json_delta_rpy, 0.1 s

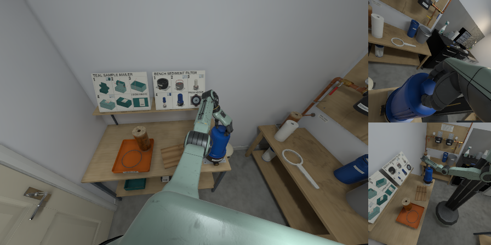R -48 -696 371, 0 0 -100, -95 32 0, 46, tips 20 28 148, 28 92 150, 5 95 149, -16 98 146. Base. Head -75 46. Camera 53 -78 1020, 18 -67 -72, -96 -27 0

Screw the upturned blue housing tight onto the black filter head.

{"arm": {"grip": 0.28, "thumb": {"thumb_x": -1.0, "thumb_y": -6.1, "thumb_z": 1.2}, "index": {"index_x": 0.1, "index_y": 3.6, "index_z": 1.0}, "middle": {"middle_x": -0.1, "middle_y": 2.6, "middle_z": 0.2}}}
